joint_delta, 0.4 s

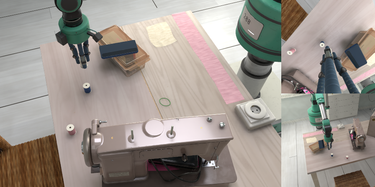R joints 0 40 27 62 0 51 0, 907 -7 159, 1 -1 -100, 0 -100 1, 27. Torso joints 168. Camera 925 774 965, -18 -56 -81, -95 32 -1

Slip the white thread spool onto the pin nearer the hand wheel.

R449461486515504542549488
